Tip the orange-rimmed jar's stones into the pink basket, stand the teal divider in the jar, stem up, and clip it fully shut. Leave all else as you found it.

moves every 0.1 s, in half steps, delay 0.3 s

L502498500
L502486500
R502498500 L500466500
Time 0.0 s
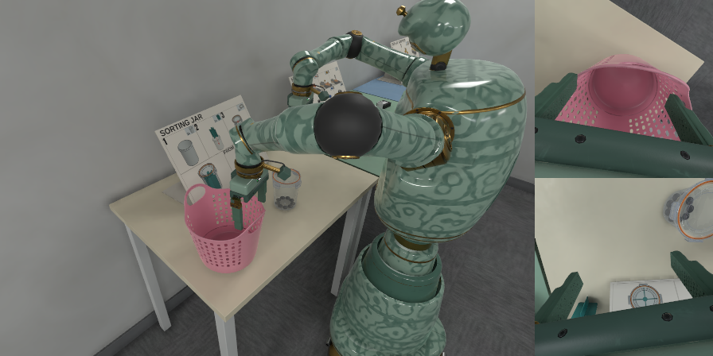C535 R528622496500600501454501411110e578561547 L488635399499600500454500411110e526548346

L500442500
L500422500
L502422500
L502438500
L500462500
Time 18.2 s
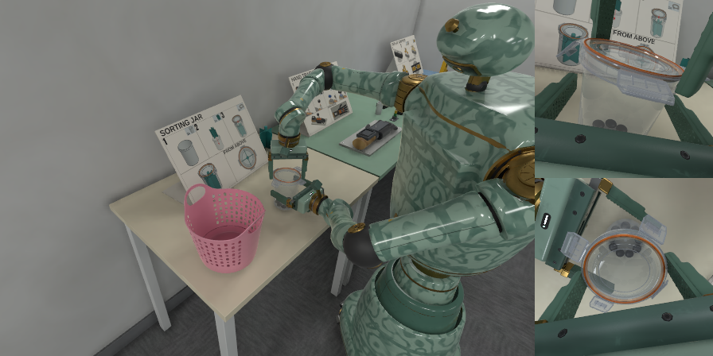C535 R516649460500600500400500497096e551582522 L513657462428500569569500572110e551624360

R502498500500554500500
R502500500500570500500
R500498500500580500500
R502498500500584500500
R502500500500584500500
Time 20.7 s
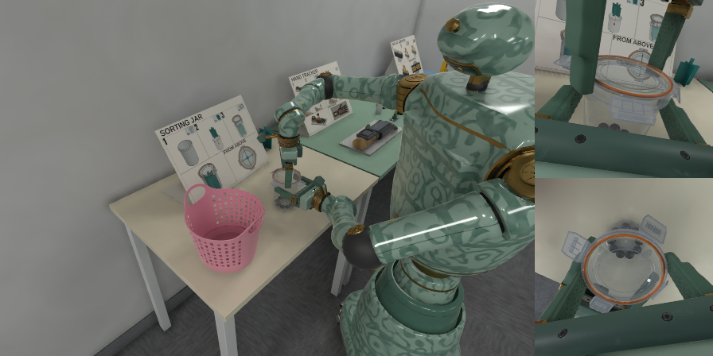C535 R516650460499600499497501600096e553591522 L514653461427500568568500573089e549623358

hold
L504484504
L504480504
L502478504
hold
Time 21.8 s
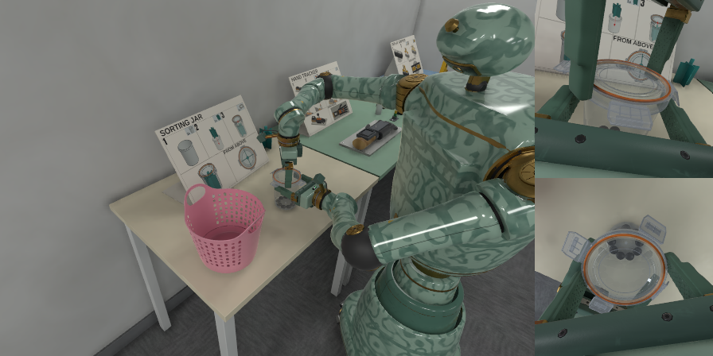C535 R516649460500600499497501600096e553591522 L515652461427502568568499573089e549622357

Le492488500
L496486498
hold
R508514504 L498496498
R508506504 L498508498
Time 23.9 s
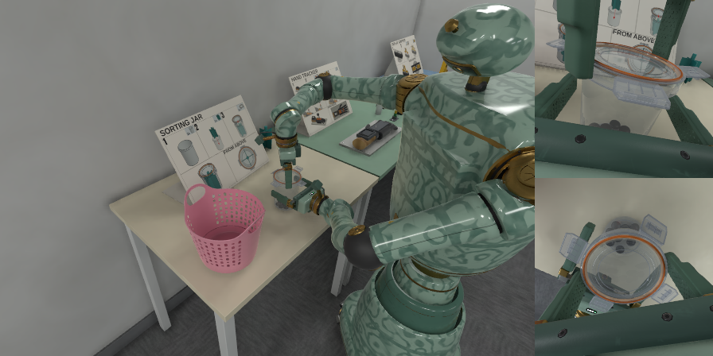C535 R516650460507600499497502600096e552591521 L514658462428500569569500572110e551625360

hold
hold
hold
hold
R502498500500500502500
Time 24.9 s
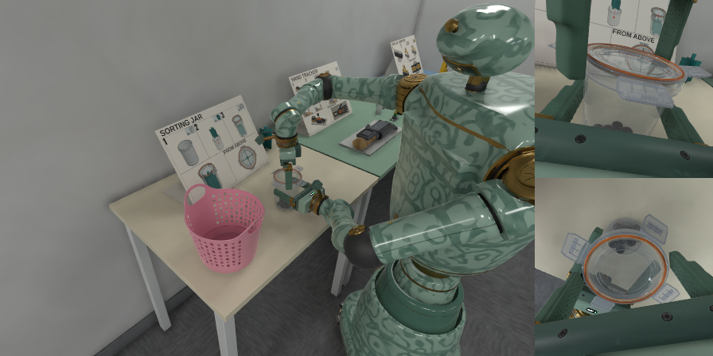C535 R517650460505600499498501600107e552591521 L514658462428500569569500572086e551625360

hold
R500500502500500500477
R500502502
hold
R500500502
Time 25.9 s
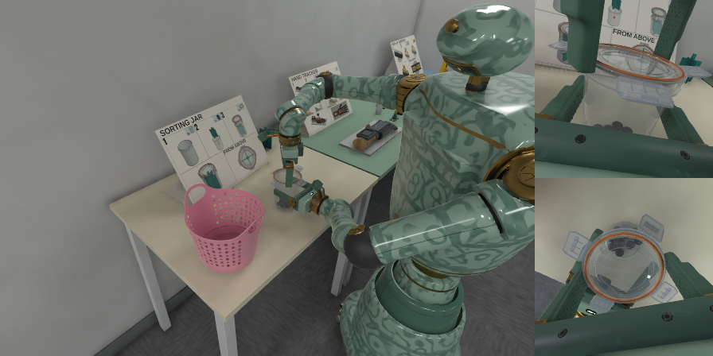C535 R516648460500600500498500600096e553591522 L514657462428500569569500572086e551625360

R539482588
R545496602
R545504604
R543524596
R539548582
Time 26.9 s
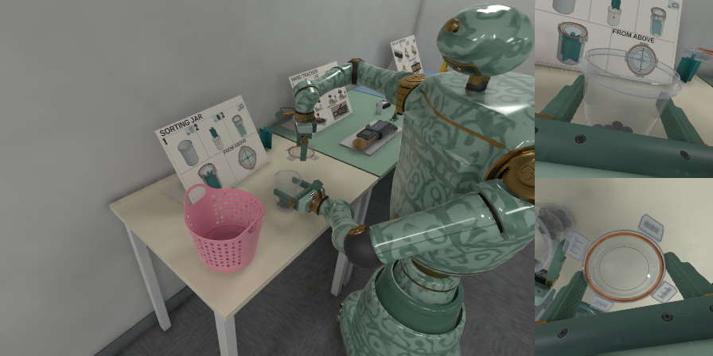C535 R532647494500600500497500600096e584584543 L514658462428500569569500572086e551625360

R500558498500498502500
R500536500500492500500
R500520500500484500500
R500514498500476502500
R502516498500474502500
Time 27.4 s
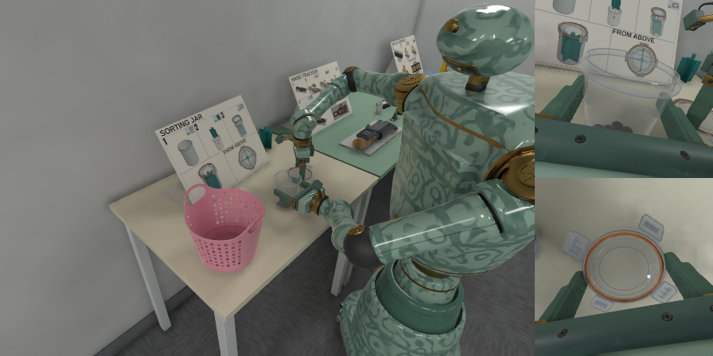C535 R532671495500600500497500600096e582591541 L514658462428500569569500572086e551625360

R502514500500476500500e494498498
R500512500500478500500
R498506500500486500500
R502502500
hold
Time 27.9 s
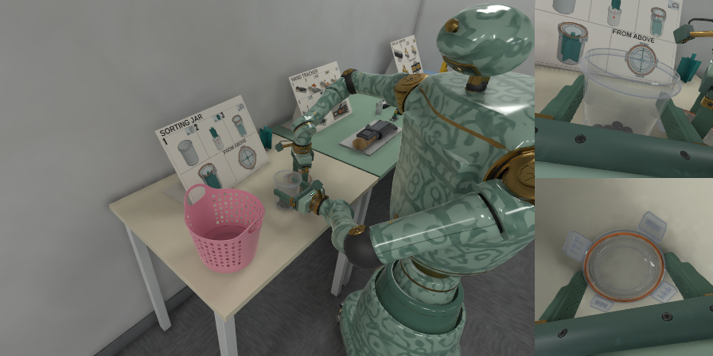C535 R532676495500600500477500597096e581593540 L514658462428500569569500572086e551625360

hold
R500500500500500500514 L500480500e490486498
L500458500e482474492
L500432498e474464486
R502496498 L500410500e470456484
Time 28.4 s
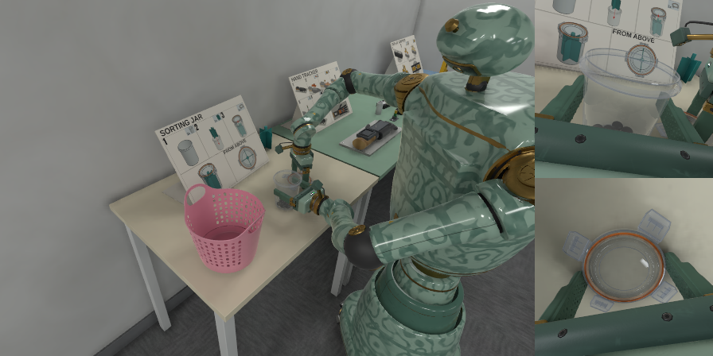C535 R532677495500600500471500596096e580593540 L514658462428500569569500572086e551625360

R502482498 L500394500e470446486
R500466500 L500388500e470440488
R500446500 L500386498e472438490
R502428500 L496388496502498498500e476438490
R502406500 L482390486508494494500e480442488
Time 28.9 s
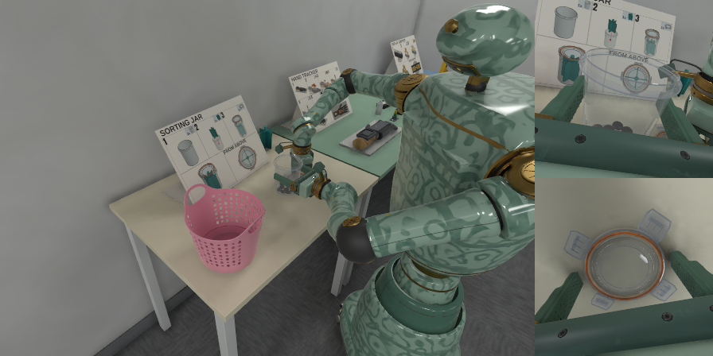C535 R532675495500600500471500596110e580592540 L514639462428500569569500572086e544615356

R500394502 L468396474514488492500e484450482
R496390508 L448412458522482486500e490468476
R490396522500502500500 L430430444530476480500e496484472
R478426552500504498500 L420454434536470476500e500502470
R461458582500508498500 L412474427538466474500e502514474
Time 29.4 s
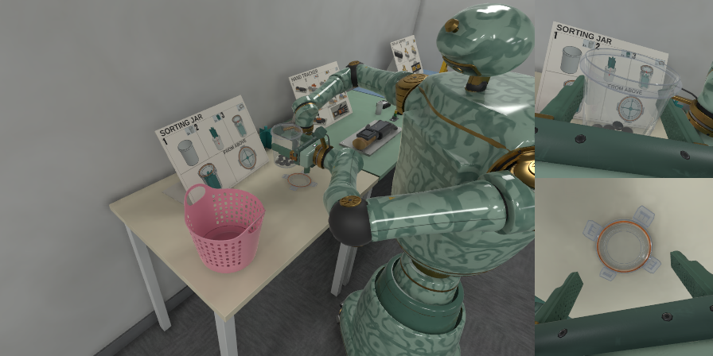C535 R532655495500600500471500596110e584586543 L510610459425500566566494575086e538599353

R451482600500508500500 L408492423538466472500e504522476
R449494604500508500500 L410498423538466472500e506522480
R451498604502510500500 L416500425538468474500e506518486
R451500604502510502500 L426502434534472476500e504512492
R451500606502508502500 L442504450526478482500e502508496
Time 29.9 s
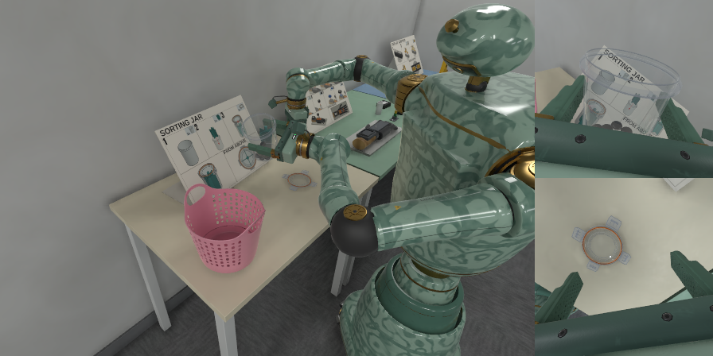C535 R524638511500600499476501597110e588581544 L489599442410501544539456581086e538599345

R451500606502508502500 L462502466516484488500
R449500604502510500500 L482500482508492494500
R449500604502510502500
R453500598502508502500
R457500590502508502500
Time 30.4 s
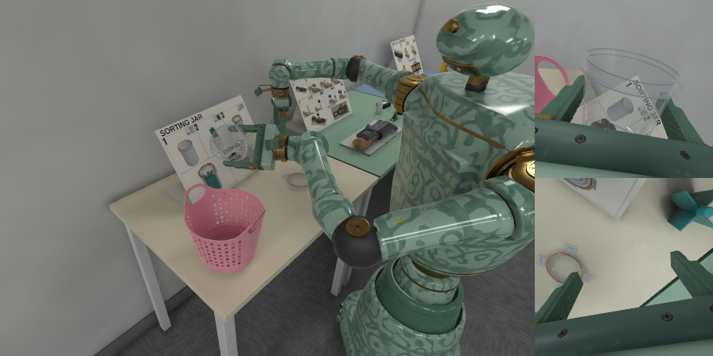C535 R512638538500600499484501599110e584582543 L471600426403510524511431571086e539602343

R466500570
R478500548504504500500
R488500526
R496500510
hold
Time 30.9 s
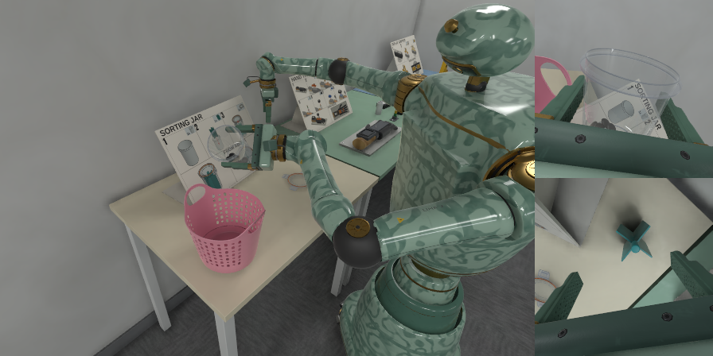C535 R500638562500600498491502600110e567582535 L470600425403510523509430571086e539602343

hold
hold
hold
L502496500
hold
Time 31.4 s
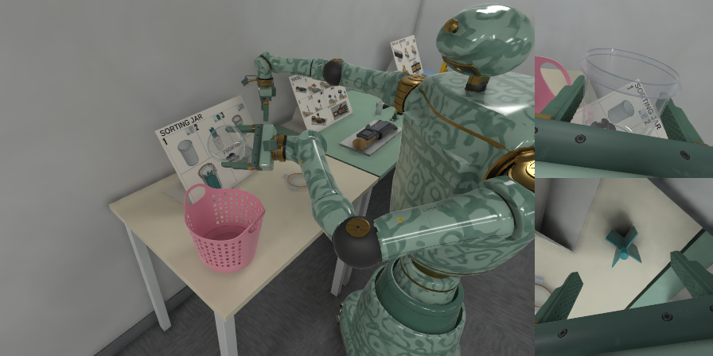C535 R499638565500600500492500600110e563582532 L470600425403510523509430571086e539602343

hold
hold
R506514500500500500460 L500500496512498498500
R510532498500500500460 L500500492524496494500
R510544498500500500460 L500502490540496490500e510528496
R508546500500500502472 L498502488550494488500e514534496
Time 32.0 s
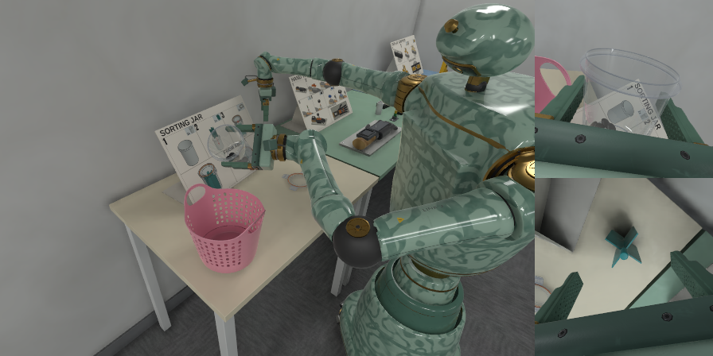C535 R499638565500600500492500600110e563582532 L471600425403510523509430571086e539602343

R506542500 L498504486556494486500e516540498
R504536500 L498502486556494486500e518540500
R502532500 L498502486550494490500e516536500
R502528498 L498502490542494492500
R500516498 L500502492534496492500
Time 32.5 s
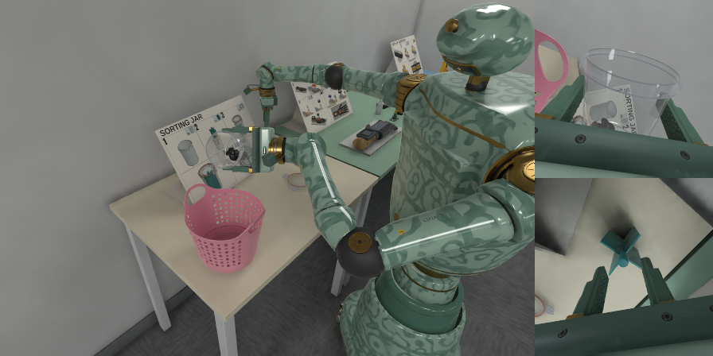C535 R501649565500600500492500600042e565586533 L470600423403511523499409540086e542610342

R500504500 L500500492532496492500
L500500490532496492500
L500502490532496492500e510518502
L500502492532496492500e510516500
L498500492534496494500e512518504
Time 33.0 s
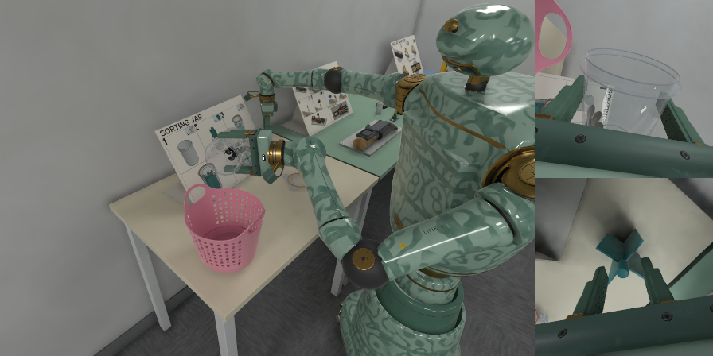C535 R501655565500600500492500600042e565589533 L469601420403510523490401503086e546618343

L500500492534498492500
L500500492532498492500
L500500492532496492500e520532518
L500500492532496494500e528540528
L500500494528496494500e532540532
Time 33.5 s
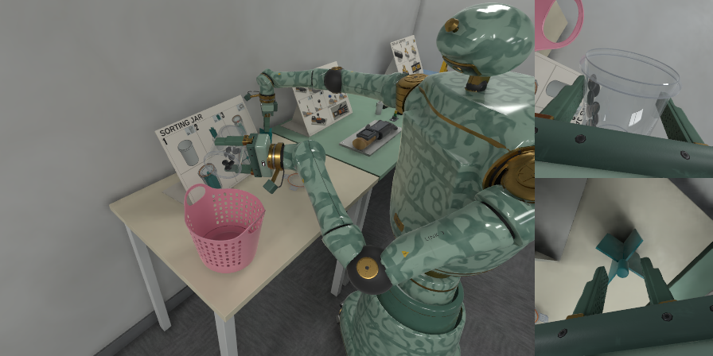C535 R501655565500600500492500600042e565589533 L469602418403510523483405472086e549623344

L500500494524496494500e528532532
L500502496514498496500
hold
hold
hold
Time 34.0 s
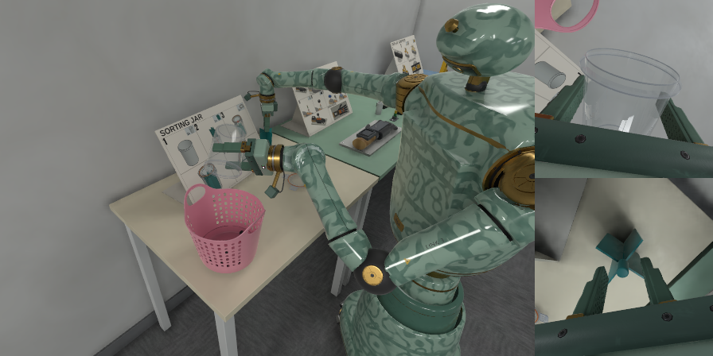C535 R501655565500600500492500600042e565589533 L468602416403510523479417448086e556632350

hold
hold
hold
hold
hold
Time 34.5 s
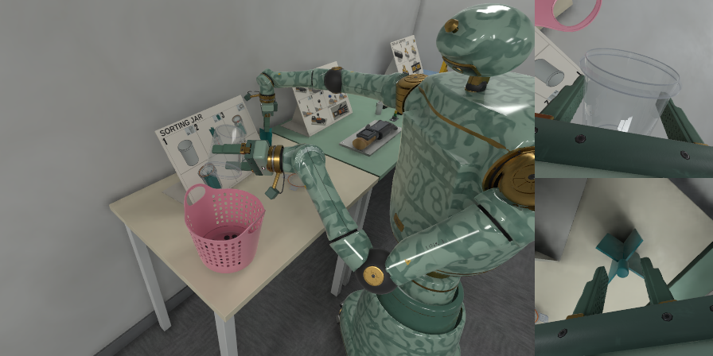C535 R501655565500600500492500600042e565589533 L468603416403511523479418446086e556633351

R502500498500500500465 L502496502490502504500
L504496506476502506500
L504496510460504510500
R500498500 L504496512446506514500
L504494514436508516500e472464480
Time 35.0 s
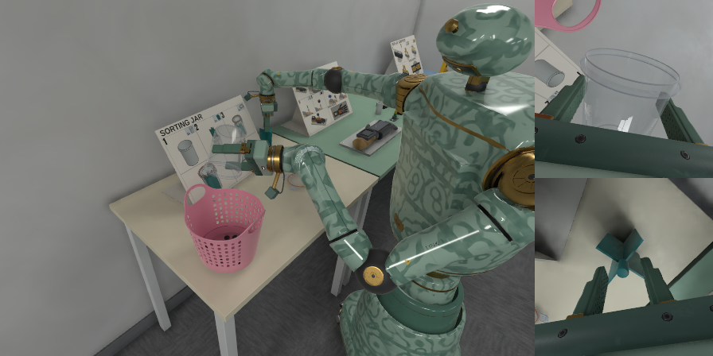C535 R501655565500600500492500600034e565589533 L468603416403510523479417449086e556633350

L506494516432508516500e468456480
L506492516432508516500e470454484
L506494516432508516500e472456488
L506494516432508516500e474454490
R502496500 L506494516432508518500e474454492
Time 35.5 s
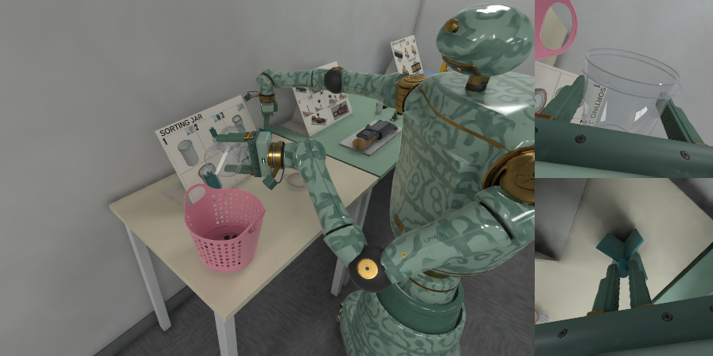C535 R501655565500600500492500600013e565589533 L469601419403510523489401496086e550625347

R500482500 L508492518432508518500e476454496
R500464500 L516494524436510518500e480458498
R500436498 L544492546444520524500e488468500
R502412498 L574494564452528528500e494482502
R504394498 L592494577456534530500e494486506
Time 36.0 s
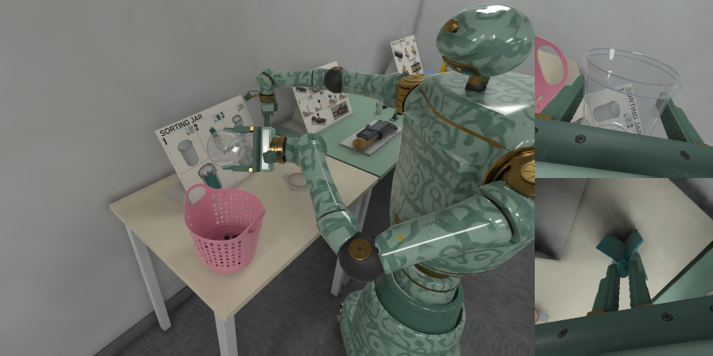C535 R501654565500600500492500600013e565589533 L470600424403510523505418557086e543613344

R504388494 L598496581458536530500e494484512
R506396472500498498500 L597504583460536530500e494482518
R510410446500496498500 L598512581460536530500e494482522
R515440418500494498500 L594534575462534526500e496494524
R519470398498494498500 L582558565466530524500e502506526
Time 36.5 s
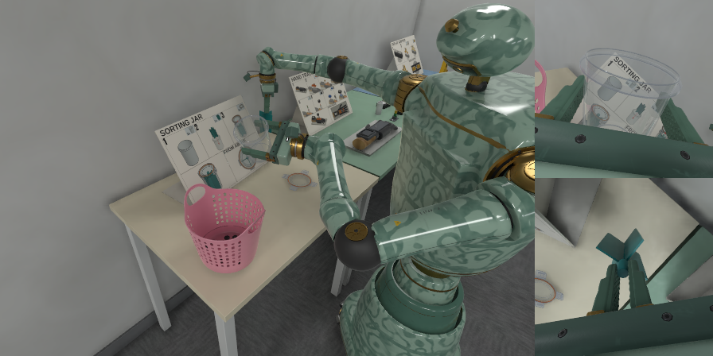C535 R501631564499600500492500600013e567579535 L489599441410501543538456581086e541607346

R521490386498494498500 L562582550474522518500e510526522
R521496384498494500500 L544600534482516512500e518544516
R519500382498494500500 L526612518492510506500e526558510
R519500382498494498500 L510616506e530562506
R519502382498492498500 L504618500e534562506
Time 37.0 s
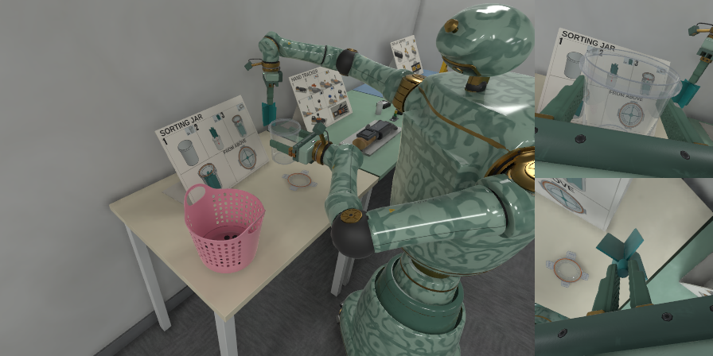C535 R504617543500600501488499599013e575575539 L510611459425499566566495575086e541607352

R521502382498492498500 L502614498498500500500e536558510
R521500382498494500500 L502598498e532546512
R521500382498494500500 L502580500e526534512
R521502384498494498500 L502554500500500500500e518524510
R519502384498492498500 L500534498e512514506
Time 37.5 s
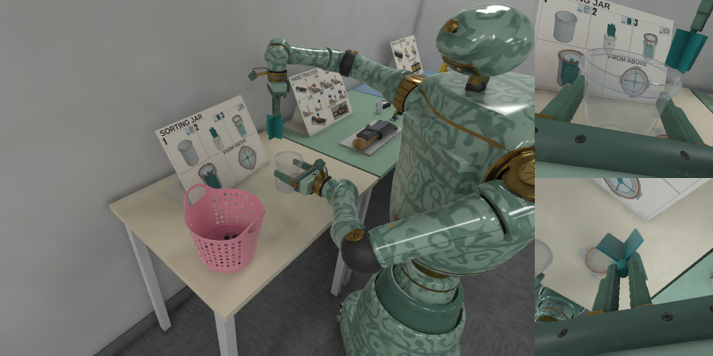C535 R509617513500600501481499598013e575576539 L514642462428500569569500572086e549623354

R519502382500492498500 L500522498e508508504
R521500384500494500500 L500518498
R519500390498494500500 L502510500
R517500402498494500500 L502504500
R512504426
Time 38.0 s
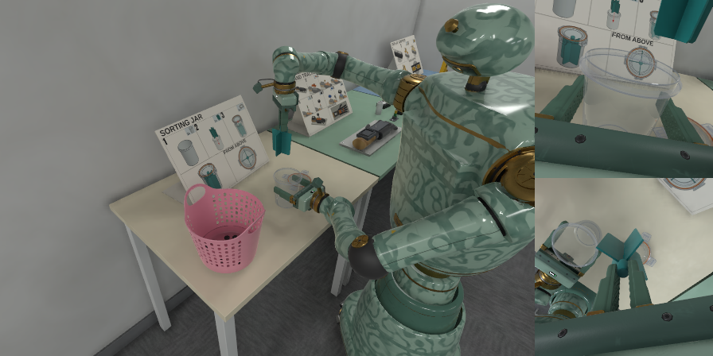C535 R514617483500600501476499597013e564576532 L514656462428500569569500572086e554629357

R510508454498498498500
R506506478 L500498500
R502502494
hold
hold
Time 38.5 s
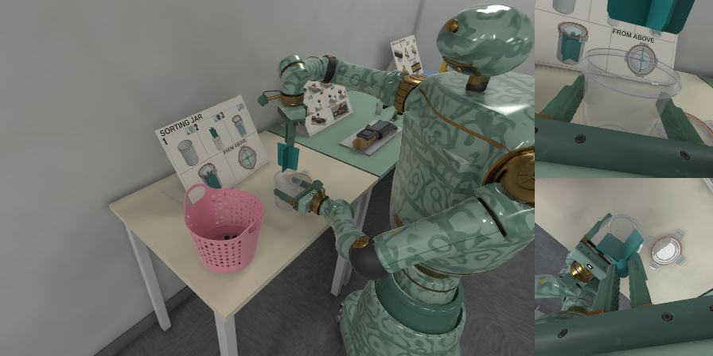C535 R517618461500600500472500596013e552577522 L514658462428500569569500572086e554630357

R502518500
R504536502
R504550502
R504558502
R502572500
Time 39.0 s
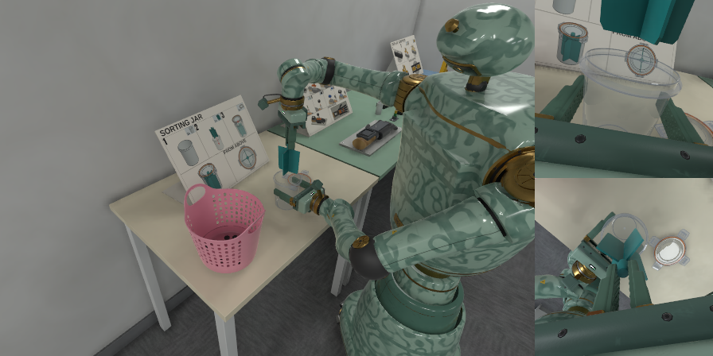C535 R517621460500600500472500596013e552578522 L514657462428500569569500572086e554630357

R500582500
R500586500500500502500
R502580500
R502562500
R500542500
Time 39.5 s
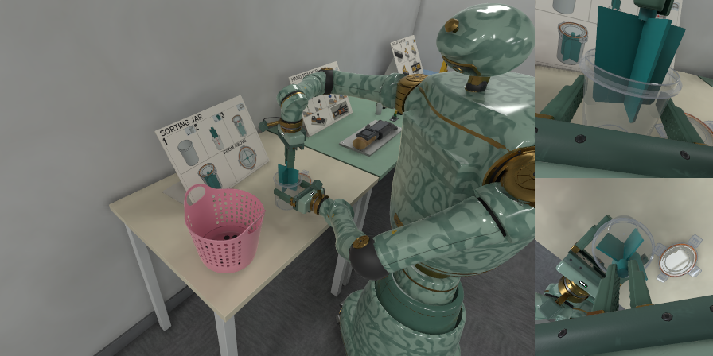C535 R518640460501600500472500596013e553587523 L514658462428500569569500572086e554630357

R500526500
R502518500
R502510500
hold
hold
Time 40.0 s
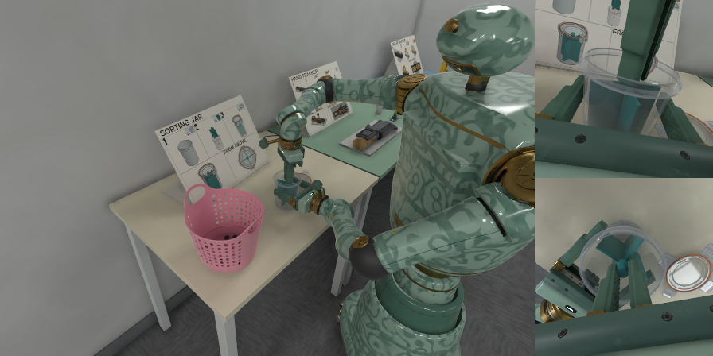C535 R518653460500600500471500596013e554595523 L514658462428500569569500572086e554630357

hold
R500498500500500500523
hold
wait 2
R502490498
R502474498
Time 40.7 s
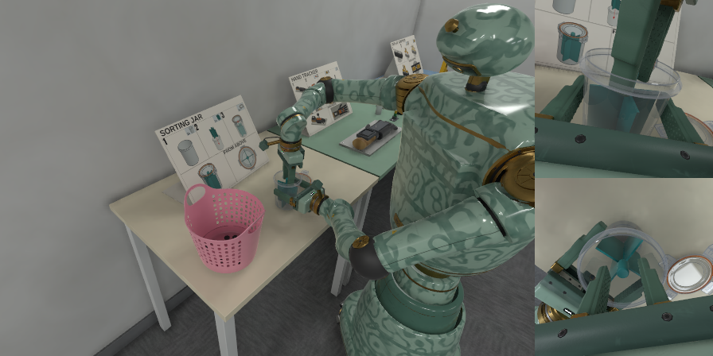C535 R518654461500600500471500596036e554595523 L514658462428500569569500572086e554630357

R502452502
R504430506
R514432530
R530460568
R543484598
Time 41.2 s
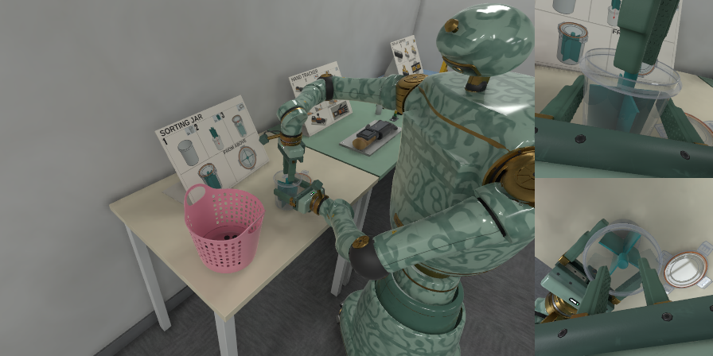C535 R518647461500600500472500596036e554593523 L514658462428500569569500572086e554630357

R547496610
R543510606
R541530598
R532554574
R518580540
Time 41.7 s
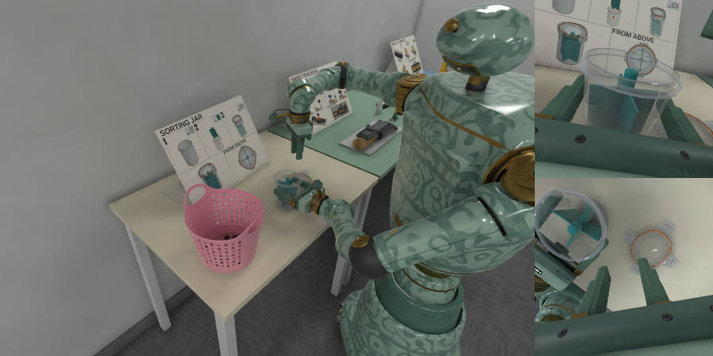C535 R527639482499600499471500596036e570586536 L514658462428500569569500572086e554630357

R506582514
R500566502
R500538498
hold
R502502500
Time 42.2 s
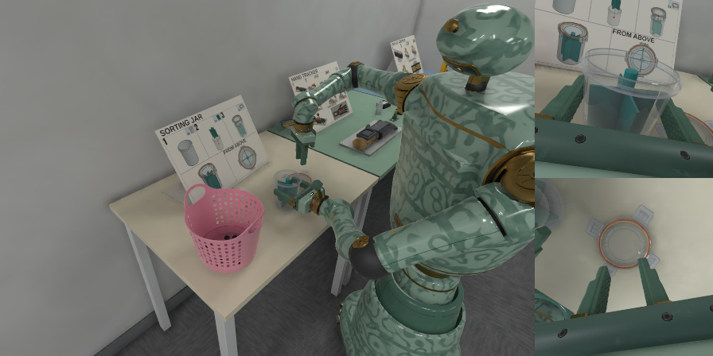C535 R532656495500600500471500596036e585587543 L514658462428500569569500572086e554630357

hold
hold
R500516500500500500540
R502532500500500500540
R504546500500500500540
R502550500500500500539
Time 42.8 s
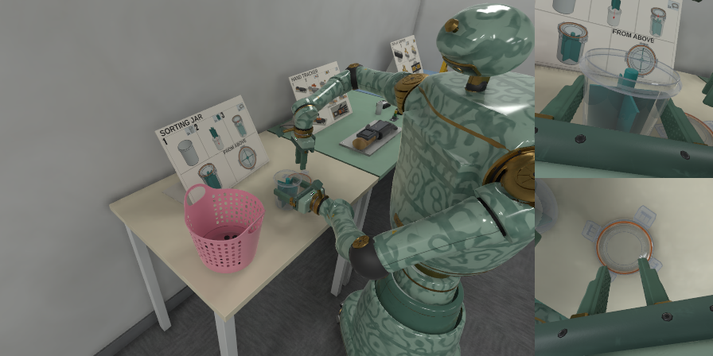C535 R532660495500600500471500596036e584589542 L514658462428500569569500572086e554630357

R502546500
R502540500e492508496
R502536498e490506496
R500530500
R500518500
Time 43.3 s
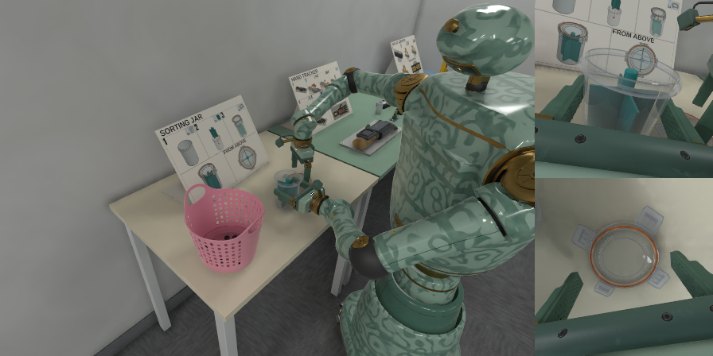C535 R532671495501600500471500596110e582592541 L514658462428500569569500572086e554630357

hold
hold
hold
R500500500500500500474
hold
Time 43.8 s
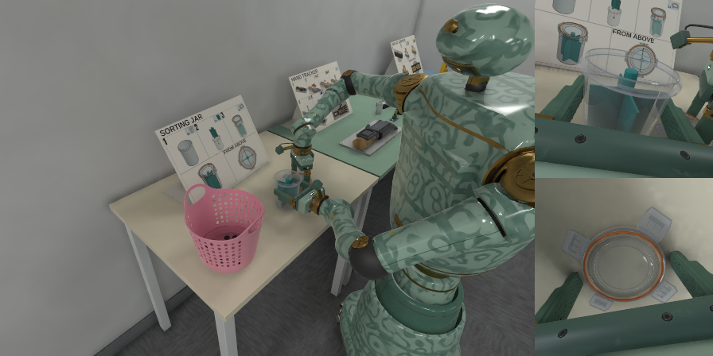C535 R533677495500600500471500596110e581594540 L514657462428500569569500572086e554630357

hold
hold
R500496498
R502484498
R502464498
R502436500
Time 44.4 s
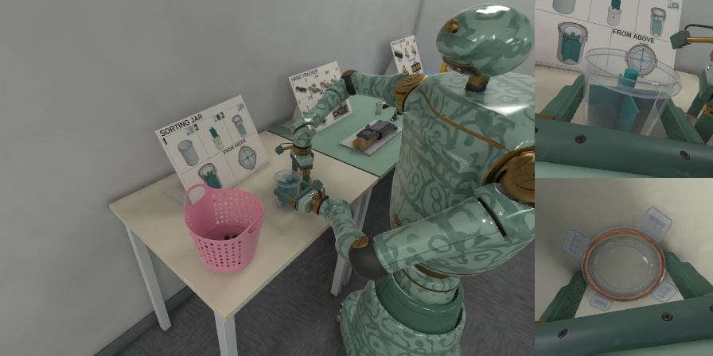C535 R533677495500600500471500596096e581594540 L514658462428500569569500572086e554630357

R500414500
R500398500
R500390496
R496390488500502500500
R490400472500506498500
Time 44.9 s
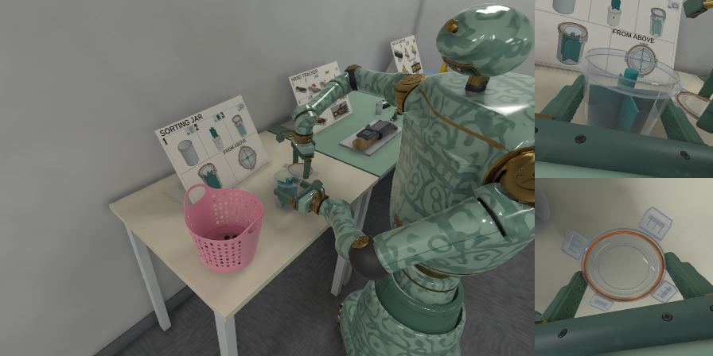C535 R533662495500600500471500596096e583590542 L514658462428500569569500572086e554630357

R476436440500512498500
R463472410500518498500
R455492396500522500500
R455498396500522500500e400512435
R459500402500522500500
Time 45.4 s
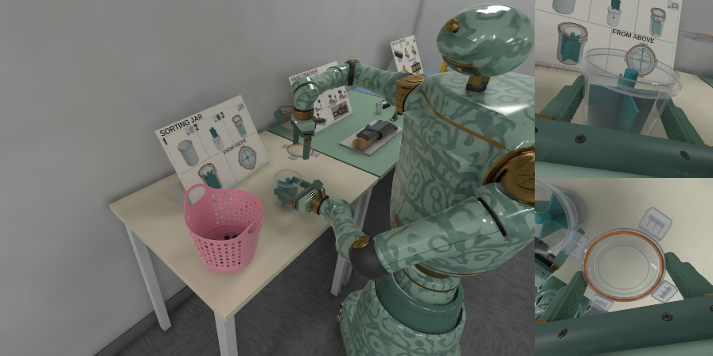C535 R529640486500600500478500597096e579585541 L514657462428500569569500572086e554630357

R465504412500518502500
R476520444500512502500
R490530478
R500522498
R502508500
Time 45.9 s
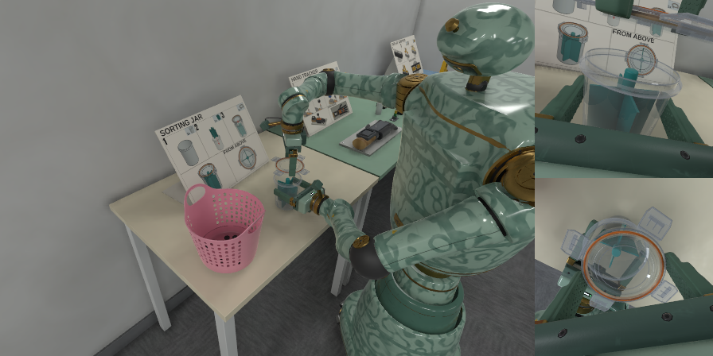C535 R518640461500600501496499600096e555588525 L514658462428500569569500572086e554630357

hold
hold
R500508502
R500518502
R500522502
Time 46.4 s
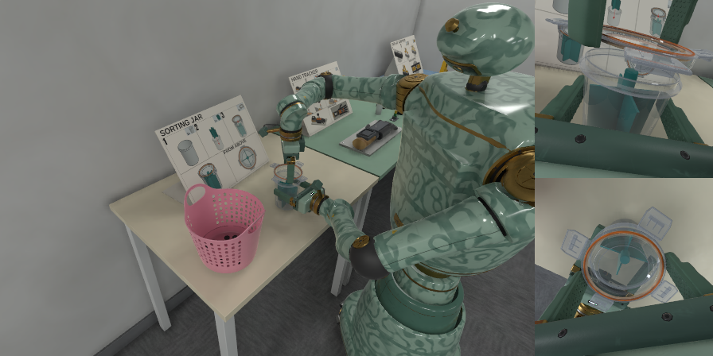C535 R517644460500600500497500600096e553591522 L514658462428500569569500572086e554630357

R500520500
R502518500
R500516500
hold
R500514502
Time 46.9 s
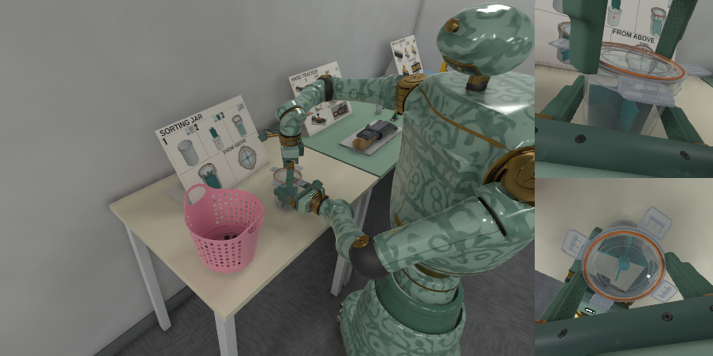C535 R517649460500600500497500600096e553593522 L514658462428500569569500572086e554630357

hold
hold
R500514500502500500514
hold
hold
hold
